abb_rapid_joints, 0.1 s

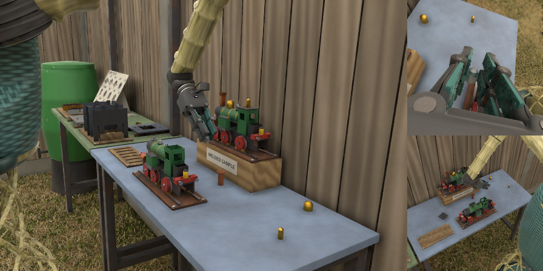R joints 115 14 36 108 -74 -88 0, 618 -195 214, -19 -72 -67, -97 26 0, 19. Torso joints 793. Base. Camera -166 -903 484, 71 65 -26, 68 -73 2
MoveAbsJ [115.1,13.6,36.0,108.2,-73.9,-88.0,0.0], vmax, fine, tool0;
g_MoveTo 19.2;
Set_torso [793.4];
Set_base [0.0,0.0,0.0];

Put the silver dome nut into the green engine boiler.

MoveAbsJ [115.3,10.6,35.6,109.4,-75.5,-89.1,-0.7], vmax, fine, tool0;
g_MoveTo 11.1;
